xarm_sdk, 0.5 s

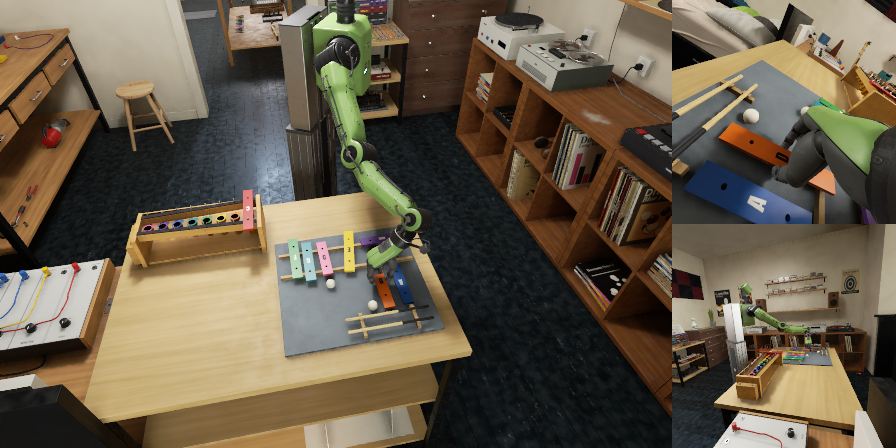R 389 -649 29, 6 -7 -100, -85 -52 -1, 13, tips 15 27 124, 16 67 125, 7 43 71, -10 40 63. Base. Camera 577 -1418 981, -29 68 -68, 93 36 -3
arm.set_servo_cartesian([389.4, -649.4, 28.8, -179.3, -5.0, -58.8])
arm.set_gripper_position(117)
arm.move_thumb(15.5, 27.3, 123.8)
arm.move_index(16.3, 67.4, 125.1)
arm.move_middle(6.5, 43.5, 70.9)
arm.move_ring(-9.7, 40.5, 63.1)
base.move(0.0, 0.0, 0.0)

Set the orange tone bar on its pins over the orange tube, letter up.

arm.set_servo_cartesian([403.9, -619.4, 58.5, -182.0, -4.4, -47.8])
arm.set_gripper_position(5)
arm.move_thumb(17.8, 48.3, 116.9)
arm.move_index(18.3, 44.6, 117.4)
arm.move_middle(6.6, 43.6, 65.9)
arm.move_ring(-9.7, 41.5, 57.5)
